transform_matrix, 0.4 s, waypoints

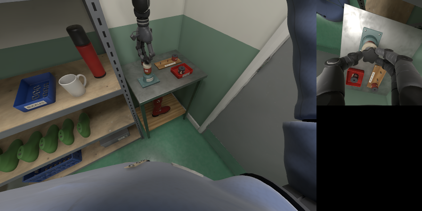R 754 168 1016, -1 0 -100, 66 75 0, 32, tips 0 -28 176, 15 26 177, -15 27 177. Base. Camera 129 8 1395, 57 8 -82, 13 -99 0
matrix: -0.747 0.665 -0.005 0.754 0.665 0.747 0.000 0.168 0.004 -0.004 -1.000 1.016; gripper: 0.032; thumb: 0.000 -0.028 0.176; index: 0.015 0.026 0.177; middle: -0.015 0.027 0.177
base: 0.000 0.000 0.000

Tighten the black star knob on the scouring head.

matrix: -0.664 0.748 -0.006 0.756 0.748 0.664 -0.007 0.168 -0.001 -0.009 -1.000 1.016; gripper: 0.017; thumb: 0.000 -0.003 0.165; index: 0.015 0.007 0.170; middle: -0.015 0.007 0.171
